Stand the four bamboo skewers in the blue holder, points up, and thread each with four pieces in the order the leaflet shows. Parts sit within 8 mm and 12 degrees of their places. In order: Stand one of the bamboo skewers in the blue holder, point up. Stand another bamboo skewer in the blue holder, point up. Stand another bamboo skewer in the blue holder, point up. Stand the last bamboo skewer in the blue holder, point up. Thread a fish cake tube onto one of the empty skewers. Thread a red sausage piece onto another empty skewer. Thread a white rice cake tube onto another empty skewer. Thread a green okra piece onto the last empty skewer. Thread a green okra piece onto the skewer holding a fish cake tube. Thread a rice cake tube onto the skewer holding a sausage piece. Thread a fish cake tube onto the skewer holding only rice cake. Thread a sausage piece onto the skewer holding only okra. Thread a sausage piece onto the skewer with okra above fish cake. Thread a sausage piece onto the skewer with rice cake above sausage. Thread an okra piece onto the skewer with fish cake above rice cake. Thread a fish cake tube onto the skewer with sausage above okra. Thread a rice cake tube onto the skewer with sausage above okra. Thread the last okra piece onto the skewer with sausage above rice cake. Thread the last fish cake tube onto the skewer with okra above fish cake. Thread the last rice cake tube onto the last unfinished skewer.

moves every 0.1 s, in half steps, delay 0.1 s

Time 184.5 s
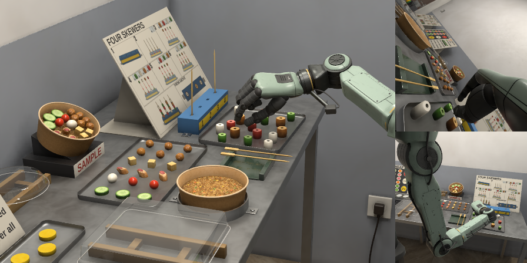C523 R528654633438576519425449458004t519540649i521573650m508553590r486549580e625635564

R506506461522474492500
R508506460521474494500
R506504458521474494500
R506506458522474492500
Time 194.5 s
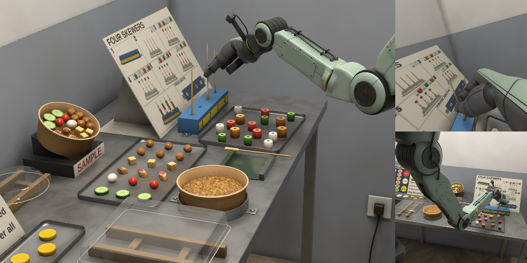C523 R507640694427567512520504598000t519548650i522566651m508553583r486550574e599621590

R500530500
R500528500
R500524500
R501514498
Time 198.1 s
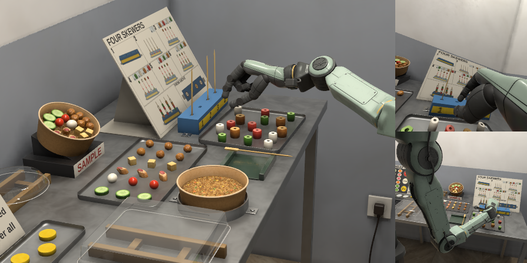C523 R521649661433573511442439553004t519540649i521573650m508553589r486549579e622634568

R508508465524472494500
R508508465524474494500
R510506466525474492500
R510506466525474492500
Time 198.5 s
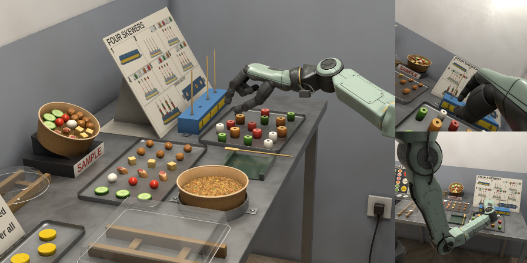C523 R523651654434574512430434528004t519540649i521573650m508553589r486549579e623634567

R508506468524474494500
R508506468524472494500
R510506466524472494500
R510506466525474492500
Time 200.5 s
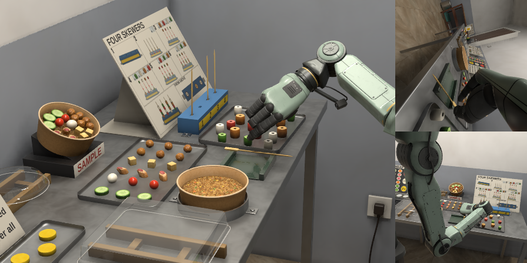C523 R534657616438575523454489412004t519540649i521573650m508553589r486549579e625635561

R505504478514482496500
R503502487508488496500
R502500494504494498500
R501500496503498500500
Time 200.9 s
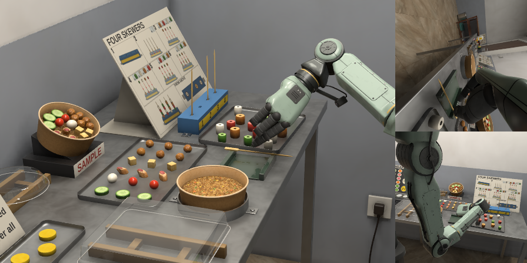C523 R535658612437574523465499406004t519540649i521573650m508553589r486549579e625635560

hold
hold
hold
R500516500500498500500
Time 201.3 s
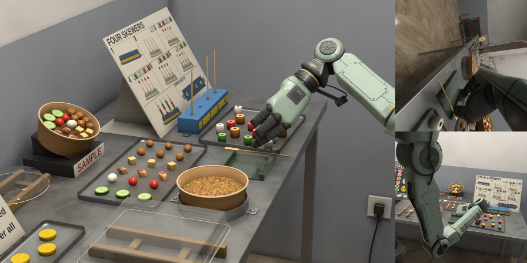C523 R535658611437574523465500406004t519540649i521573650m508553589r486549579e625635560

R501532498500496500500
R501532498
R501524498
R501516498
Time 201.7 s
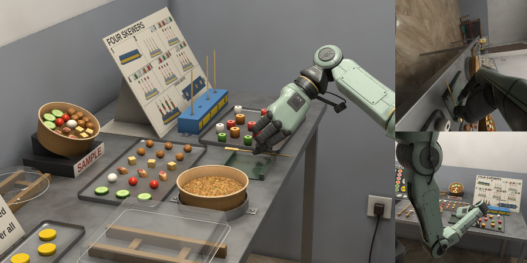C523 R535664611437574522467500406004t519540649i521573650m508553589r486549579e625635559

R500506500
R500502500
hold
hold
hold
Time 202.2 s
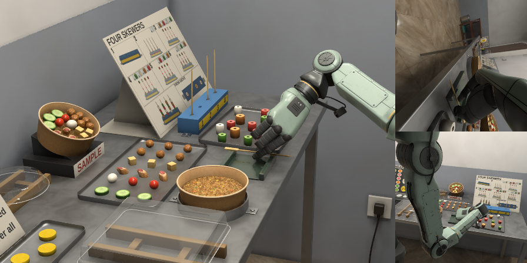C523 R535665611437574522467500406003t519541649i521572650m508553589r486549579e626635559

Rt500503500i500497500
Rt500505500i501495500
hold
Rt500505500i501495500
Rt500505500i500495500
Rt500505500i500495500
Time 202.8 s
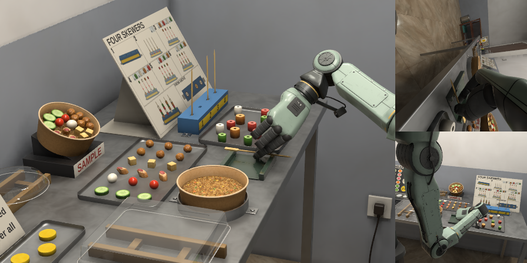C523 R535665611437574522467500406000t519546649i522567650m508553589r486549579e626635559

Rt500502499i500498499
Rt501503498i501497498m500500498r500500498
Rm500500496r500500497
Rr500500496
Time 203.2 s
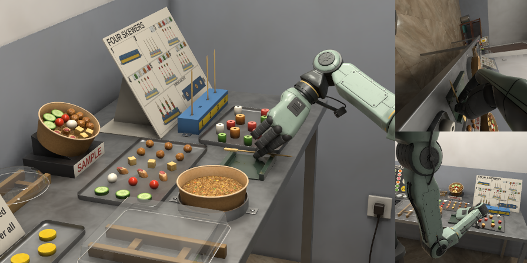C523 R535665611437574522467500406000t519547648i522566650m508553588r486549578e626635559

Rm500500497
R499488502497502500500
R499466502494506501500
R499454504489512501500
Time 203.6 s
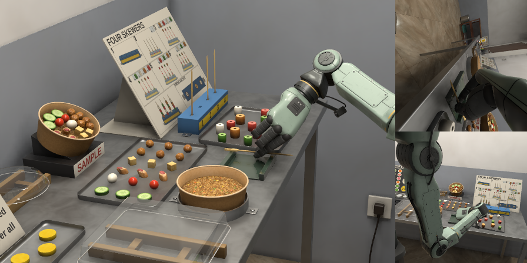C523 R535663611437574522466499406000t520547648i522566650m508553584r486549575e625635559

R496454507481518505500
R493460512476522506500
R491470514476524506500
R490476518475526508500
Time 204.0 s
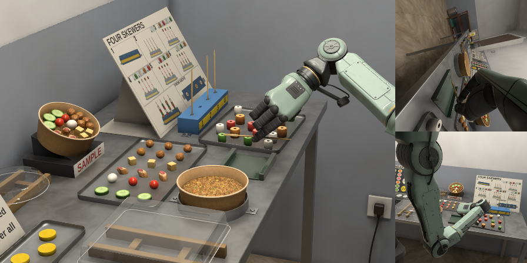C523 R534653613438576520453484413000t520547648i522566650m508553584r486549575e625635560

R491478521475526508500
R489482522476526506500
R487484525476526506500
R485486527475526508500
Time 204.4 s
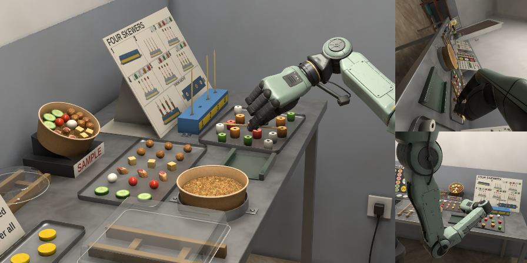C523 R532649617438576518438466430000t520547648i522566650m508553584r486549575e625635561

R487486528475526508500
R489486529476526506500
R489488529476526506500
R486488530476526506500
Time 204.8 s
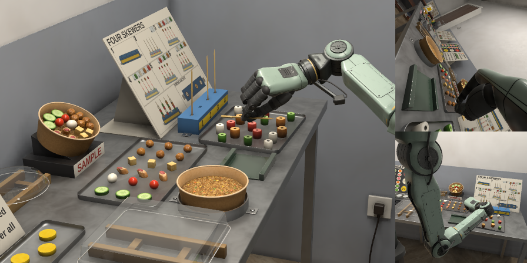C523 R529646624438577515428451452000t520547648i522566650m508553584r486549575e625635562

R486488530476526506500
R486488530478526508500
R486490530478528508500
R486490530476528506500
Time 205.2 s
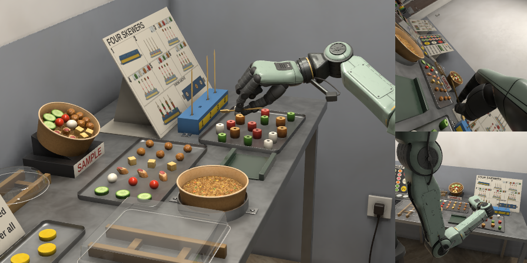C523 R525643631437576513423440477000t520547648i522566650m508553584r486549575e625635562

R484490531476526506500
R484490531476526506500
R486492533476526506500
R486492533478528508500
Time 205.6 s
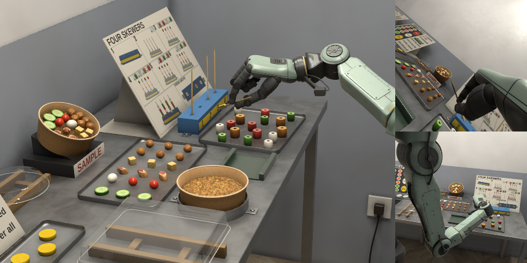C523 R521641639436576511425435509000t520547648i522566650m508553584r486549575e625635562

R486490530478528508500
R486492530476526506500
R484492531476526506500
R484492531476526506500
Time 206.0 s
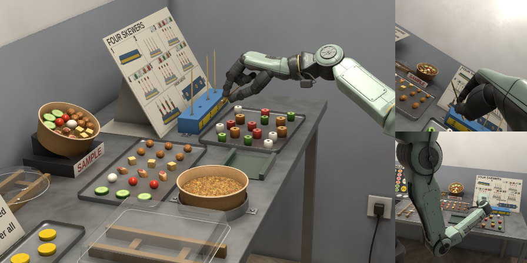C523 R518639646434574510433435536000t520547648i522566650m508553584r486549575e623635563

R486492530476526506500
R486494530476528506500
R486494530476528506500
R486494530476526506500
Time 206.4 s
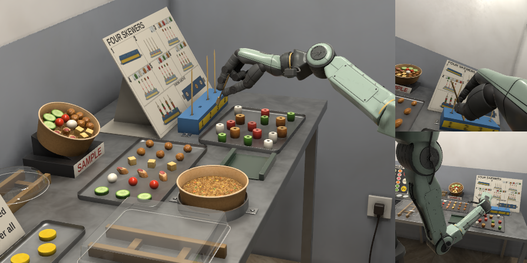C523 R515637652432573510444440558000t520547648i522566650m508553584r486549575e621634565

R484496531476526506500
R484496531476526506500
R486496530475526505500
R484496528475526505500
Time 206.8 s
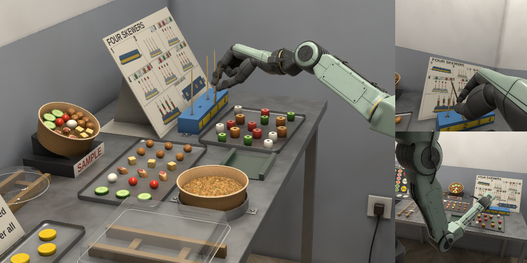C523 R512636659430571509460451578000t520547648i522566650m508553584r486549575e617633568

R484494528476526506500
R486496530475528505500
R486496530475526505500
R486498530475526505500
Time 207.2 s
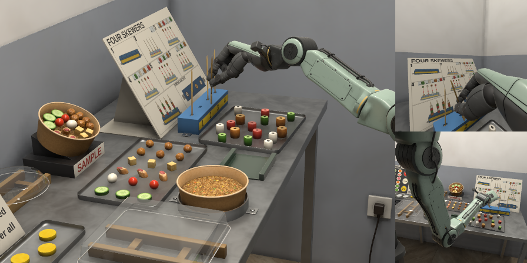C523 R508635667429569509482469593000t520547648i522566650m508553584r486549575e612631572

R484498528475526505500
R484498528476526506500
R486500530476526506500
R485498527478524505500
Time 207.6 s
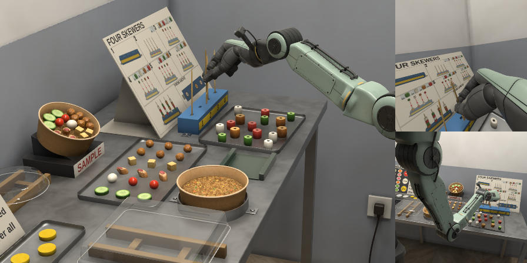C523 R505635673427568510500485599000t520547648i522566650m508553584r486549575e605628578

R485498524479522503500
R489500519482518503500
R493500515487514503500
R495498509492508501500
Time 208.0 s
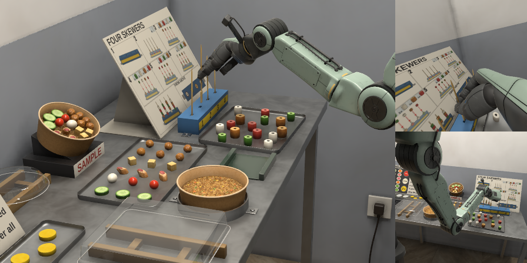C523 R502635678426567512517501599000t520547648i522566650m508553584r486549575e599625582

R496500505494504501500
R499500504497504500500
hold
hold
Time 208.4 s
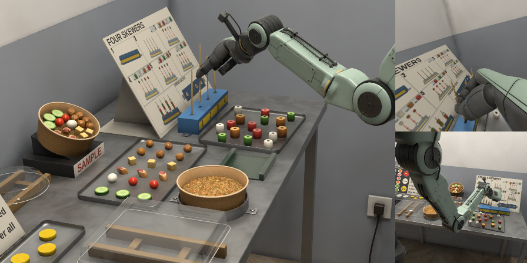C523 R501635679427567512519504598000t520547648i522566650m508553584r486549575e598624583

hold
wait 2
R498508499501502498500
R497514497501504496500
R497516497
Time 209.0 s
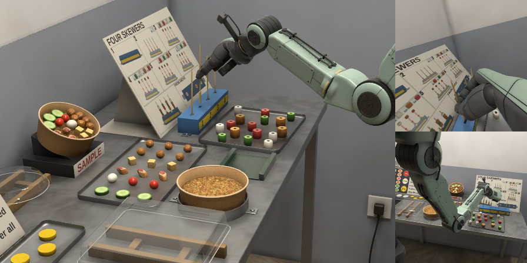C523 R501637679428568513521504598000t520547648i522566650m508553584r486549575e598624583

R498514499
R501516498
R500518500
R500524500
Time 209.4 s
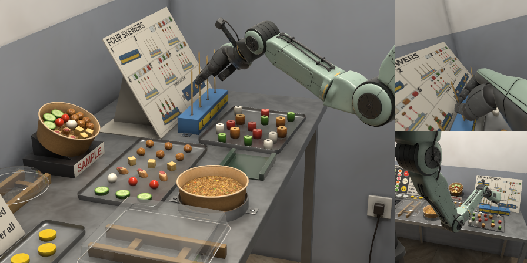C523 R501640678428568513521503598000t520547648i522566650m508553584r486549575e598624582

R500530500
R500532500
R502526501
R503516500
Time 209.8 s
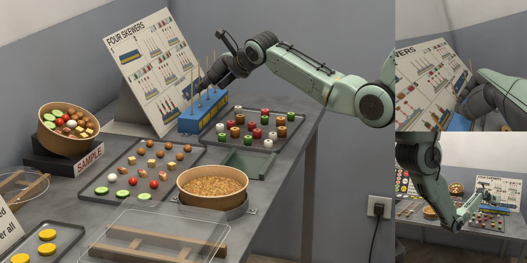C523 R501647679428568513521503598000t520547648i522566650m508553584r486549575e599625581

hold
hold
hold
R500502500t500501500i500499500
Rt501500500i500499500
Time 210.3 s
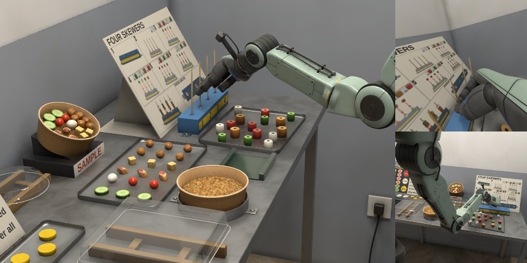C523 R501648678428568513521503598000t520546648i522566650m508553584r486549575e599625581

Rt500499500i500501500
hold
Rt500499500i500502500
Rt500499500
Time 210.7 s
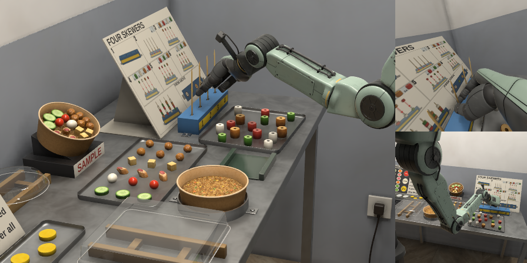C523 R501648678428568513521503598000t520545648i522567650m508553584r486549575e599625581

Rt500495500i499505500
R501498498t500491500i499508500m500500503r500500502
R518490491500502497500t500488500i498511500r500500503
R536482478499502494500t500490500i499510500m500499504r500500504
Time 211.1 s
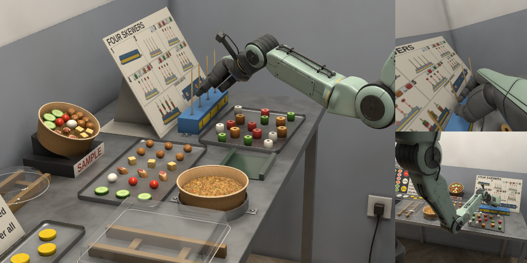C523 R502647678429569513521503598005t520539648i521574650m508553586r486549576e600626580

R542496452497504487500i499507500m499500502
R543518426495508478500t500497500m499500502
R540530414495510472500
R537532411493508471500m500500501
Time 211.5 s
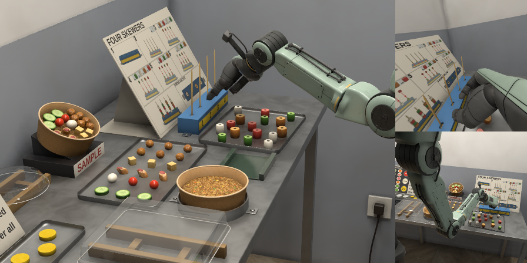C523 R513650663441579515528502596018t520531648i520582650m508552589r486549579e605630571

R535532414493508471500
R532532420493508474500
R524524440495506481500
R513514462497504487500
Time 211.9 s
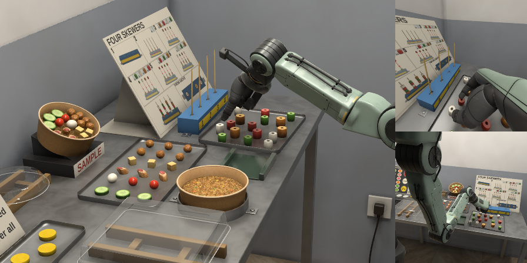C523 R520656648456588515533501594018t520530648i520582650m508552590r486549579e609632564

R507510479496502492500
R504506493
R501502496
hold
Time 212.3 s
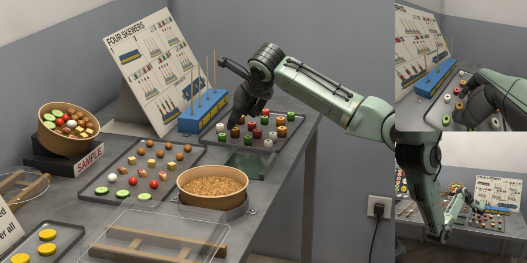C523 R522658644460590515535500594018t520530648i520582650m508552590r486549579e609632563

hold
hold
R504512511
R509526518
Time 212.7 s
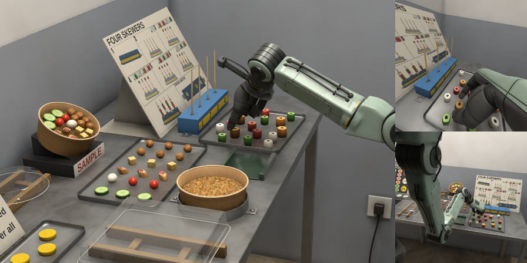C523 R522660645460591514535500594018t520530648i520582650m508552590r486549579e609632563

R507530511
R502526504
R500516500
hold
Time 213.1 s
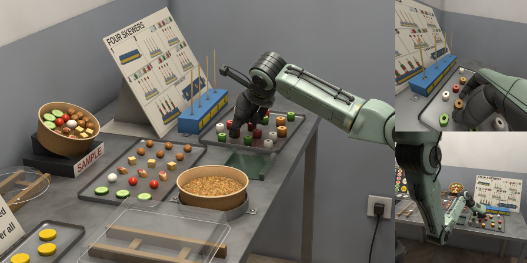C523 R523665646460591514534500594018t520530648i520582650m508552590r486549579e610633563

R500500500
hold
Rt500501500i500498500
R500500500t500504500i500495500
R500502500
Rt500504500i500495500
